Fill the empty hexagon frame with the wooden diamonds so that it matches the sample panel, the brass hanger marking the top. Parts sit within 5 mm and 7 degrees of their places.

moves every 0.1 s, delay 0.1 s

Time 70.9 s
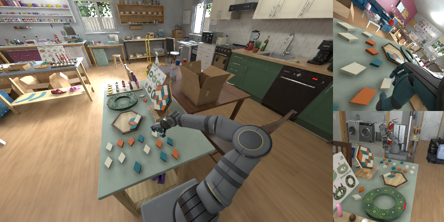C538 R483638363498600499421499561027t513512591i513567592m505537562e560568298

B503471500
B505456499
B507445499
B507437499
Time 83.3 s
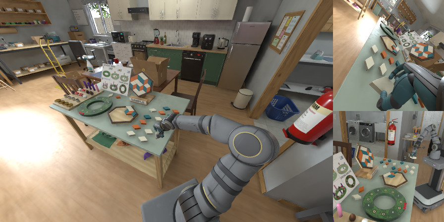C538 R485636363498600501439498579021t513515591i514561592m505538554e552557291

B495512493
B497507497
B500504496
B504508489
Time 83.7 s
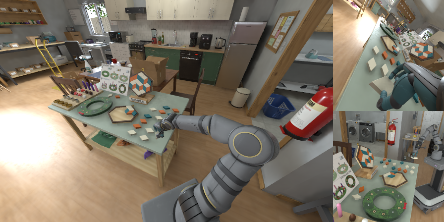C538 R485636363498600501439498579021t513515591i514561592m505538554e551557290

B509518478
B514529466
B519537454
B524545444
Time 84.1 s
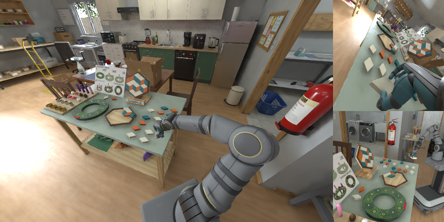C538 R485636363498600501439498579021t513515591i514561592m505538554e552557290

B528551435
B531557429
B534561423
B535564419
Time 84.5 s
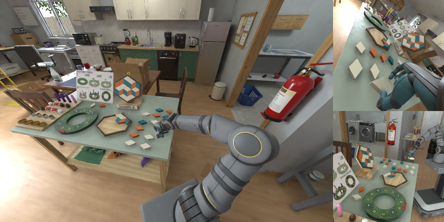C538 R485636363498600501439498579021t513515591i514561592m505538554e553557290

B537565417
B537565417
B536563419
B534560422
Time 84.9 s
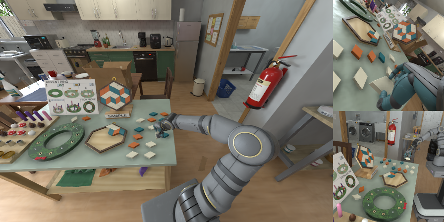C538 R485636363498600501439498579021t513515591i514561592m505538554e551557290

B531556428
B528551435
B523545444
B519537454
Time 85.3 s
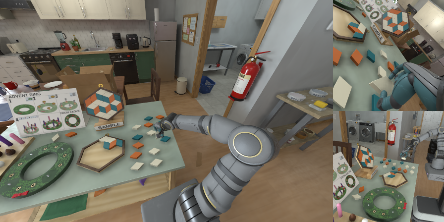C538 R485636363498600501439498579021t513515591i514561592m505538554e553557290

B514529465
B510519476
B505509488
hold
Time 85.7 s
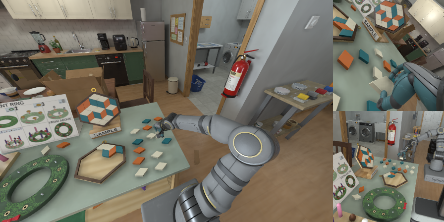C538 R485636363498600501439498579021t513515591i514561592m505538554e552557290

hold
hold
hold
hold
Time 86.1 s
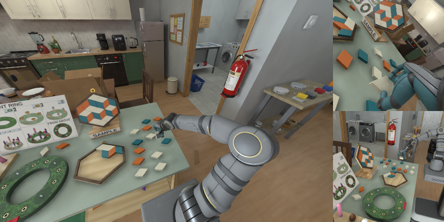C538 R485636363498600501439498579021t513515591i514561592m505538554e551557290

hold
R491501496500504500500
R479503491500508500500
R462506483500514500500
R452508478499517500500
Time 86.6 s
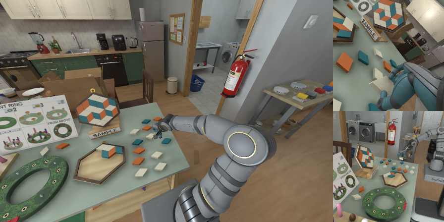C538 R481636361498600501443498582021t513515591i514561592m505538554e546555288

R453508479499517501500e426484476
R460506482500515501500e450493485
R467504485500513501500
R468503486500512501500
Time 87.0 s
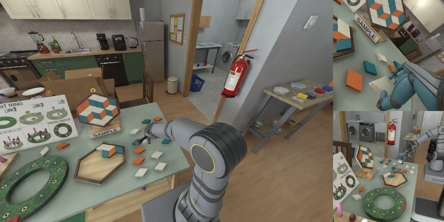C538 R466639354498600500460499592021t513515591i514561592m505538554e523548281

R459505482500515501500
R448507478500519501500
R440509474500522501500
R437509473500524501500
